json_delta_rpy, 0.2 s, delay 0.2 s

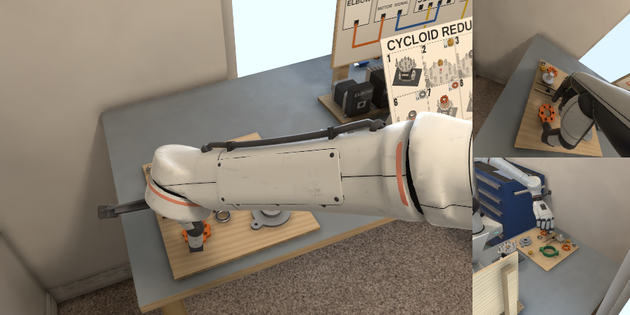R 574 167 33, 1 -1 -100, 90 -44 1, 37, tips 21 26 166, 21 107 167, 9 62 105, -14 57 93, -30 55 84. Camera 107 315 635, 65 -35 -67, -53 -85 -7

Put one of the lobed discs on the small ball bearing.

{"arm": {"position": {"x": 0.5, "y": -0.2, "z": 0.1}}}
